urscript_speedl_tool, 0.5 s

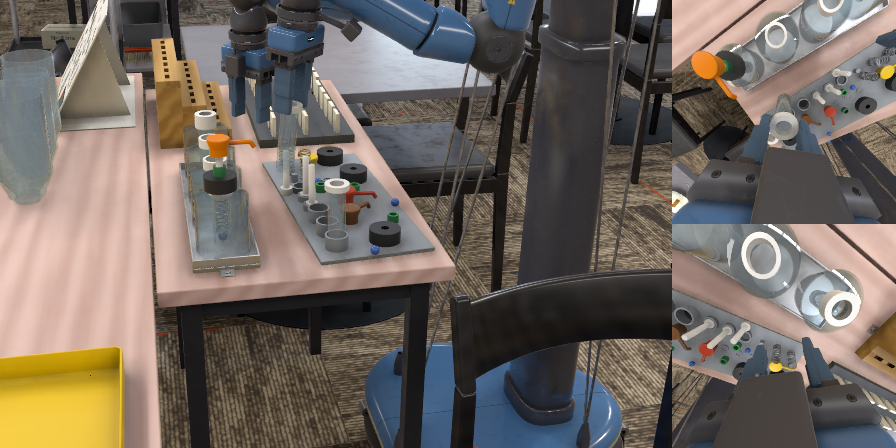R -153 552 1638, 0 100 0, -79 0 62, 51. L -69 463 1424, -10 100 0, 48 5 88, 39. Base. Camera 697, 0 43 90, 100 -1 0

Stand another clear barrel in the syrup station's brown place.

speedl(in_tool([-0.077, -0.143, 0.086, -0.01, 0.00, -0.66]), a=5) # right
rq_move(117) # right
speedl(in_tool([0.200, -0.064, -0.020, -0.03, -0.08, -0.61]), a=5) # left
rq_move(157) # left
set_base([0.000, 0.000, 0.000])
